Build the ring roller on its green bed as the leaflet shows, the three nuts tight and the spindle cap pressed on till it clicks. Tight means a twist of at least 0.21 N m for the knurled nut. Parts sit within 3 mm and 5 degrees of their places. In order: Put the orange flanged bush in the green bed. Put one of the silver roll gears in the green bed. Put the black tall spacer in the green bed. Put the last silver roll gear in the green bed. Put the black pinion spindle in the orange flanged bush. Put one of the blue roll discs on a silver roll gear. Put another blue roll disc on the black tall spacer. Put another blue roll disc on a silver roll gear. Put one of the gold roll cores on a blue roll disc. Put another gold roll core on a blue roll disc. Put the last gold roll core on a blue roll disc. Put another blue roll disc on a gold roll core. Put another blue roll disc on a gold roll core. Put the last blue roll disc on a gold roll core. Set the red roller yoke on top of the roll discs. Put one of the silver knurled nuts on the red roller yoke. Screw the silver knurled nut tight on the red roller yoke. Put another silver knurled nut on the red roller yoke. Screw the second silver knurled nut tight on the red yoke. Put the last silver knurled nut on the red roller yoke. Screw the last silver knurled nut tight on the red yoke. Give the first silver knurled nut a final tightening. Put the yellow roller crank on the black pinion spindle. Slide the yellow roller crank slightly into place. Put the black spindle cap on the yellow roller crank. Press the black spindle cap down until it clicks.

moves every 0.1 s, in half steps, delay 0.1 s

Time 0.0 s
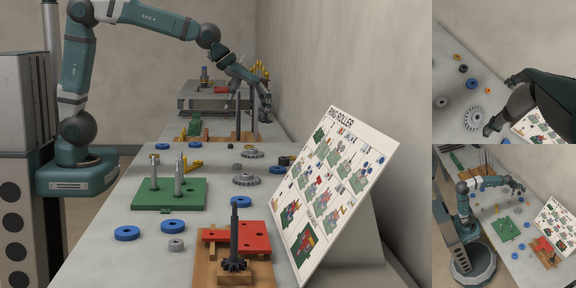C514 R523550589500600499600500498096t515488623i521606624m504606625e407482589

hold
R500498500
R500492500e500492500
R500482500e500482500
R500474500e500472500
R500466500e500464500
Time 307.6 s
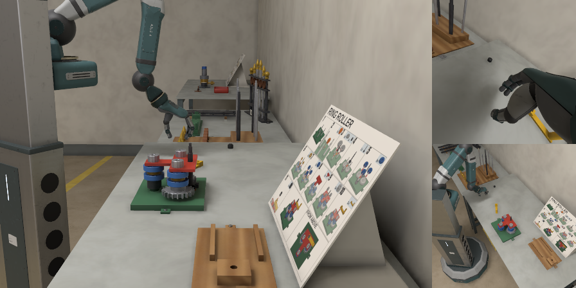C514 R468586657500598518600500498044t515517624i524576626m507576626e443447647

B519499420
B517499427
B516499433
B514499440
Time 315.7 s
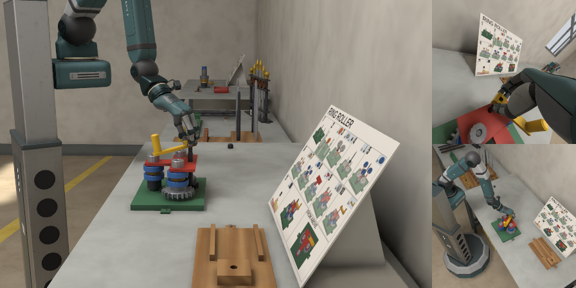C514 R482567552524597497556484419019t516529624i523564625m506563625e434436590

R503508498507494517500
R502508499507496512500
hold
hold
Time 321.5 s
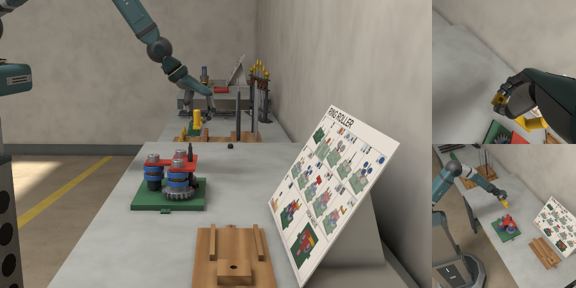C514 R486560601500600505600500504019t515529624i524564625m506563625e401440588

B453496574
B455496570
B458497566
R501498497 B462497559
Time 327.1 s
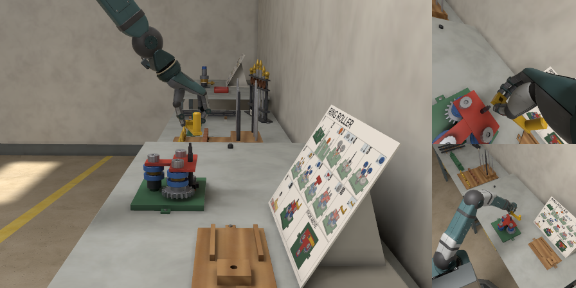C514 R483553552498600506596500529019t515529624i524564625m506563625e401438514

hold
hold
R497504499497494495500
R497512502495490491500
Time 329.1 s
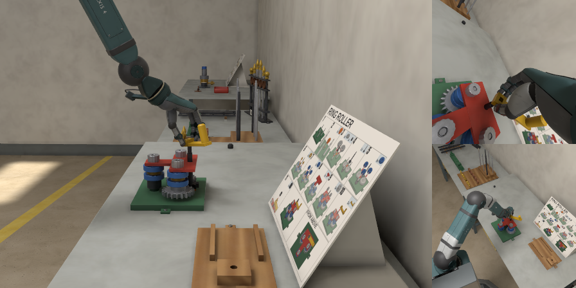C514 R482566553520598496583485553019t514529624i524563625m507564625e405444517

R508506493507512505500
R508506490511516507500
R507506491514518508500
R505506493513518511500
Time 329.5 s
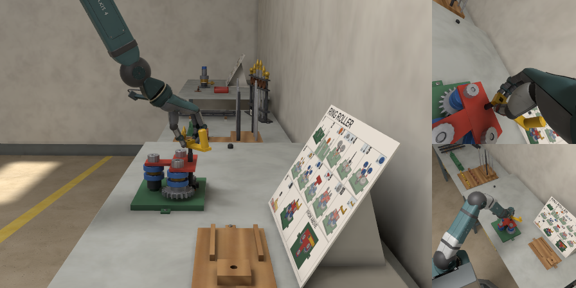C514 R483567552517599500587485546019t515529624i524563625m507564625e406445517

R502504496511518515500
R502502499506514518500
R502502499503508512500
hold
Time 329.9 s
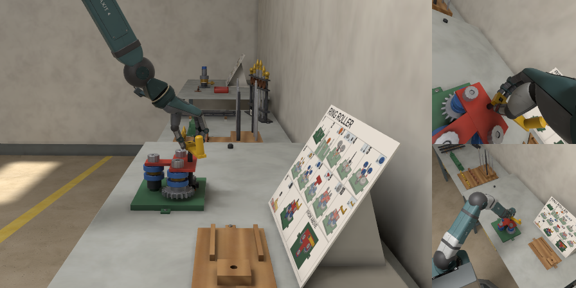C514 R483568552508600506593491535019t515529624i524563625m507563625e406446516

hold
Rt506530488m499485493
R500498500498500501500
R502502499500504507500
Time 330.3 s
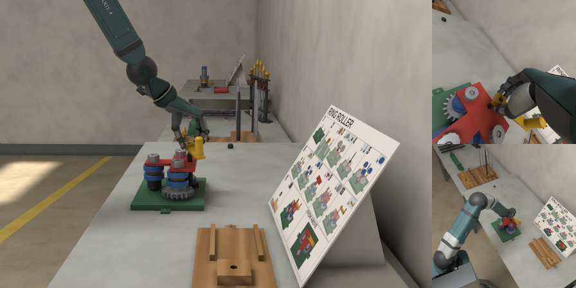C514 R483568551506600506594493533019t515529624i524563625m507563625e407446516

R504504500499508514500
R503508498500506512500
R502510499
R499510498
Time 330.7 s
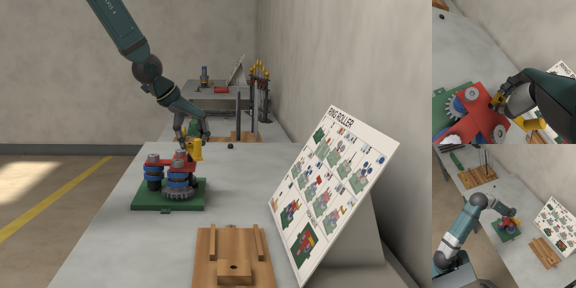C514 R483569552499600506595499530019t516528624i525563625m508563625e407447516

R500508500
hold
hold
hold
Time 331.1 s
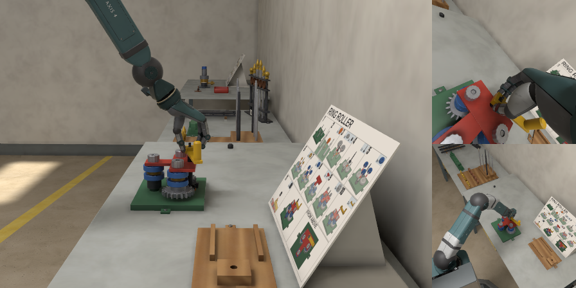C514 R483571552499600506595500530019t516528624i525563625m508563625e408449516

Rt502516496i498491498m499493497
Rt500499500i500499500m500499500
Rt500498500i500502500m500502500
Rt500496500i500504500m500504500
Rt500491500i500511500m500511500
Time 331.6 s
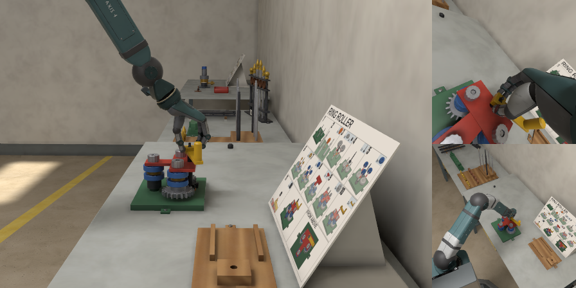C514 R483571552499600506595500530024t516526625i525565625m508565626e408449516

Ri500511500m499511500
Rt500495500i500506500m499507500
Rt500499500i499501500
Rt500501500
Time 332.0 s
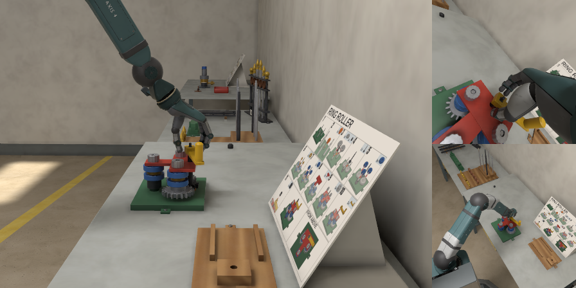C514 R483571552499600506595500530041t516518625i524574625m507575626e408449516

Rm500499500
R501486497
R502462496
R514442485498502501500
R534436466497504499500
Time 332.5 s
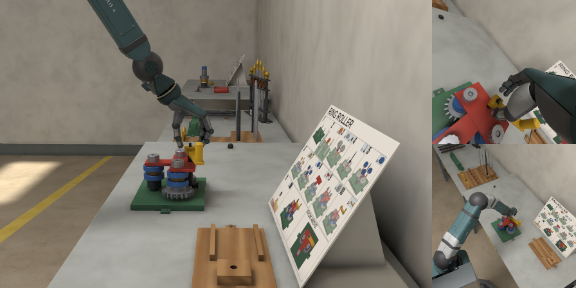C514 R484566551499600506595500530040t516519625i524574625m507574625e407446516

R553444448495506499500
R566460435495506499500
R565480434493506500500
R558496441495504499500
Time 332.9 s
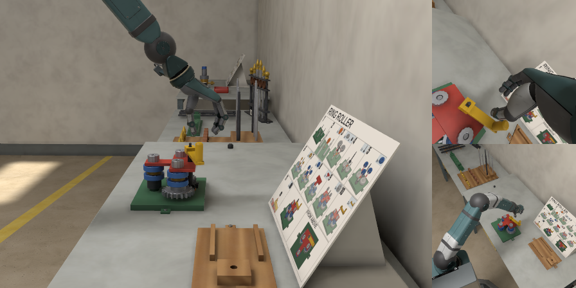C514 R495556540500600502597500526040t516519625i524574625m507574625e406443510

R540512458
R519528477497502499500
R505534493
R499534498
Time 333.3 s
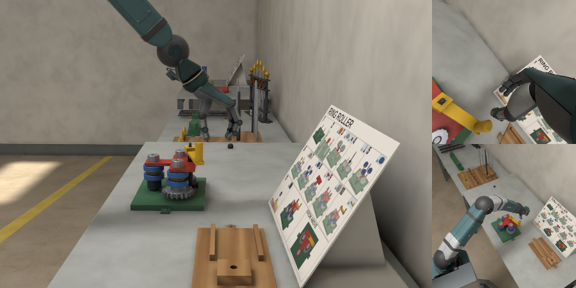C514 R502559533500600500597500524040t516519625i524574625m507574625e410447507

R495524499
R487512494
R478502490
R469500486500502500500t499500500
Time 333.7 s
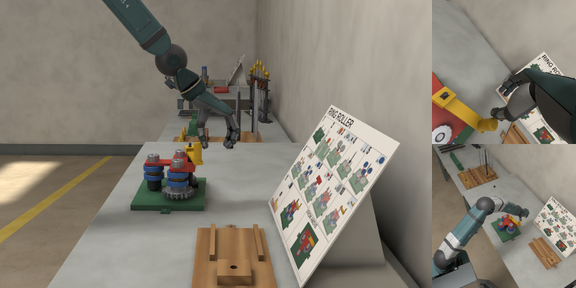C514 R500563532500600500597500524040t516519625i524574625m507574625e412450507

R465500488
R467500491
R475500496
R483500498
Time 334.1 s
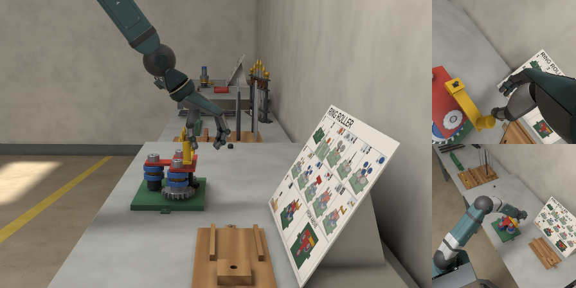C514 R493563530500600500597500524039t515520625i524574625m507574625e409446506

R490500499t500499499
R495498499
R503490501
R507480500t500499500
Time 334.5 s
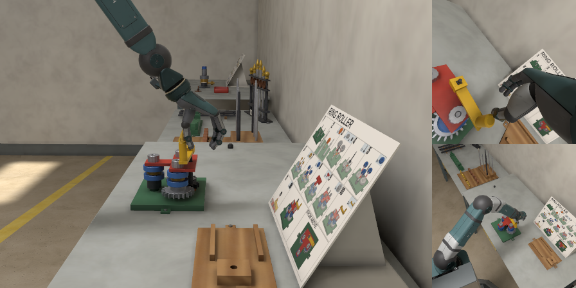C514 R492563530500600500597500524039t515519624i524574625m507574625e408444506

R508472502
R505464501t500500501
R503470501
hold
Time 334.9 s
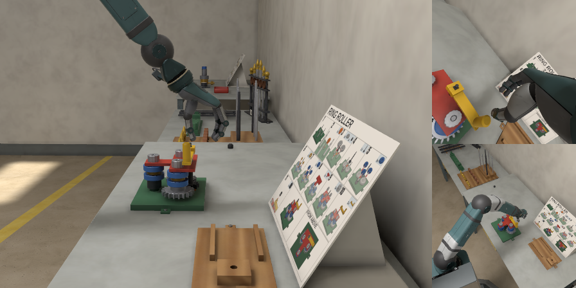C514 R493557530500600500597500524040t515519624i524574625m507574625e407442505

hold
R500500500
hold
hold
